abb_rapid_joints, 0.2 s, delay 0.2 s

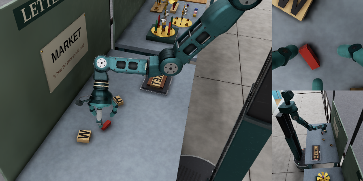R joints -26 28 64 40 -90 92, 458 267 903, 0 0 -100, 42 -91 0, 69, tips 0 -43 153, 37 22 153, -37 21 153. Torso joints 811. Base. Camera 13 845 1674, 34 -68 -65, -88 -48 4
MoveAbsJ [-26.3,28.2,63.5,40.1,-90.3,92.0], vmax, fine, tool0;
g_MoveTo 68.9;
Set_thumb [0.0,-42.7,152.8];
Set_index [37.3,21.5,152.8];
Set_middle [-36.8,21.2,152.8];
Set_torso [811.2];
Set_base [0.0,0.0,0.0];

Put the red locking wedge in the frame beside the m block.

MoveAbsJ [-26.3,29.3,55.9,40.3,-85.4,87.8], vmax, fine, tool0;
g_MoveTo 49.6;
Set_thumb [0.0,-31.2,152.8];
Set_index [27.6,16.4,152.8];
Set_middle [-27.1,16.1,152.8];
Set_base [-0.1,0.0,0.0];
